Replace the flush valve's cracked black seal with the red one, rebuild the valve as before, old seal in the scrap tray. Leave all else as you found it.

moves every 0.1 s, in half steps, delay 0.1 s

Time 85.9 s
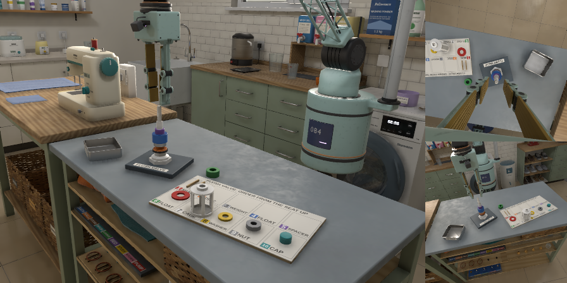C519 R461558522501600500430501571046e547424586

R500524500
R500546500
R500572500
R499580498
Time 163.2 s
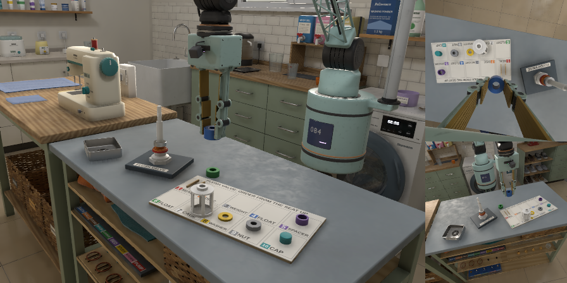C519 R501570487501600499430502571043e566425565

R424448567
R424452567
R422456568
R417466571
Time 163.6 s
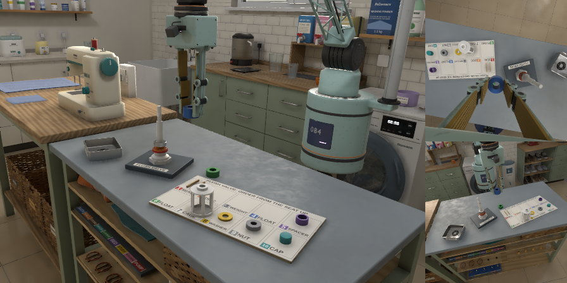C519 R485559501501600499430501571043e560421575

R417478574
R416490572
R421498569
R439512552
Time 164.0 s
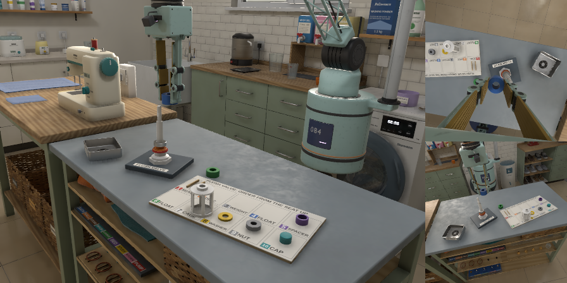C519 R468555516501600499430502571043e552421583

R461518535
R484516515
R495506503
hold
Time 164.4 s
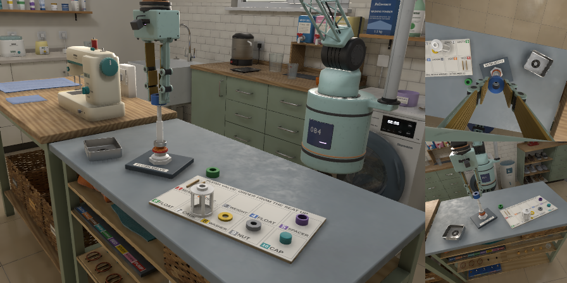C519 R461558523501600499430501571043e547424587

hold
R502520499
R502540499
R502558499
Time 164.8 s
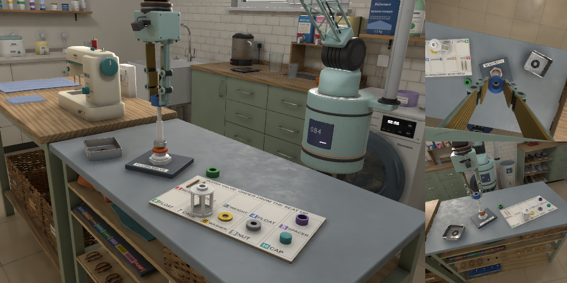C519 R461560522500600500430500571043e547424586

R500556500
R500556500
R500560500
R500560500
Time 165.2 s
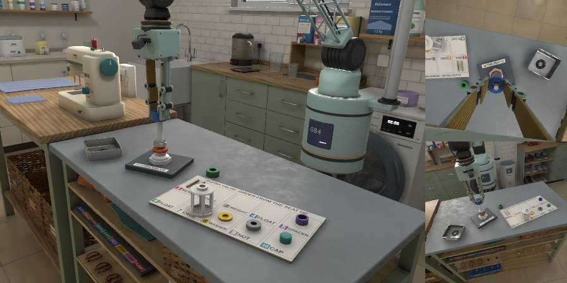C519 R461572522501600500430501571043e544428584

R500556500
R500556500
R500552500
R500538500
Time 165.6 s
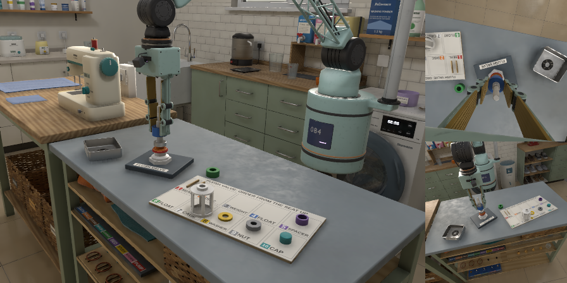C519 R461584522501600500430501571043e540434581

R500524500
R500512500
hold
hold
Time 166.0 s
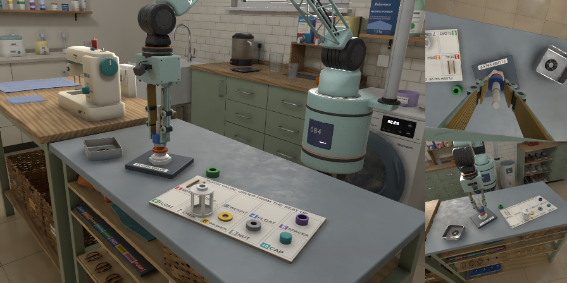C519 R461588522500600500430500571043e539436580

R500502500500500500513
hold
hold
hold
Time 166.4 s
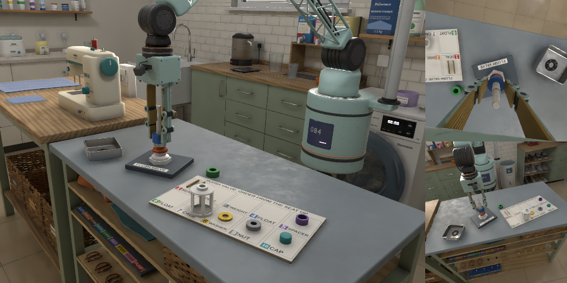C519 R461589522500600500430500571057e539436580

R500486500
R500464500
R500434500
R500408500
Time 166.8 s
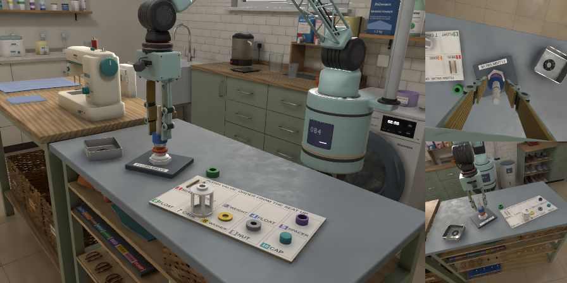C519 R461584522500600499430500571056e539434581

R500392500
R501386502
R511398491502500499489
R532414472
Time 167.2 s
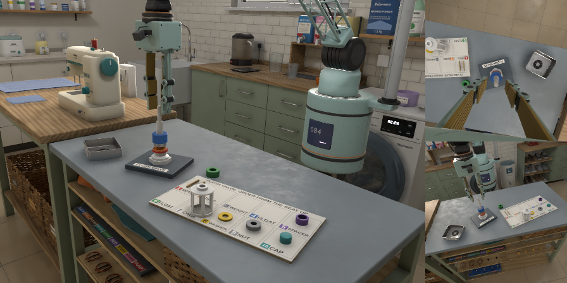C519 R461562522499600499430500571056e546425585

R557444453
R575478436
R584506428
R586526427
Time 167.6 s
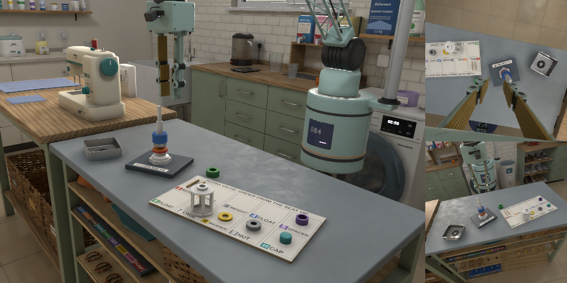C519 R473552512499600500430500571045e554420584

R584532431
R584536431
R583538429
R584540431
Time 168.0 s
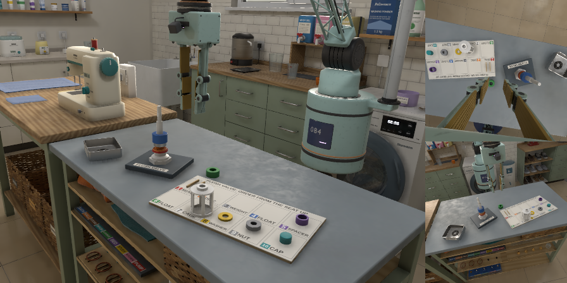C519 R491559497499600501430499571045e562420574

R582538432
R582538432
R581538430
R581538430
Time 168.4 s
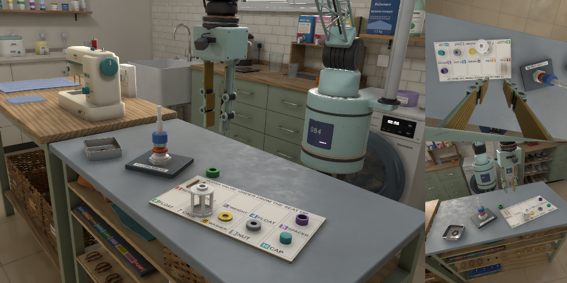C519 R507567483499600501430499571045e569423565

R582538432
R584538431
R582538432
R581538430
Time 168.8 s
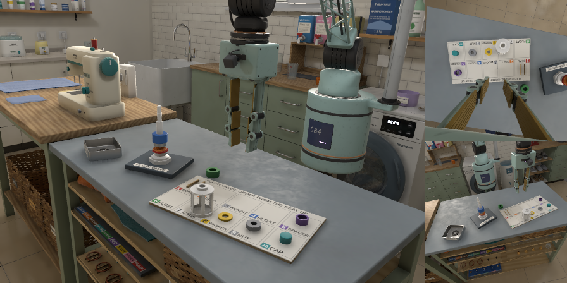C519 R524575468499600501430499571045e577427554

R581538430
R583536429
R582540432
R582538432
